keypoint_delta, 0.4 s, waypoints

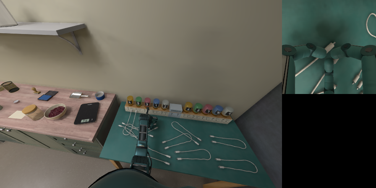R 111 775 451, 57 81 15, 60 -29 -74, 11, tips 0 -14 135, 11 6 134, -12 7 134. Base. Head -23 43. Camera 801, 0 68 73, 100 0 0

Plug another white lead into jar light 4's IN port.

R505520502499501502504498495t500498501i503502502m498502502 B500500500
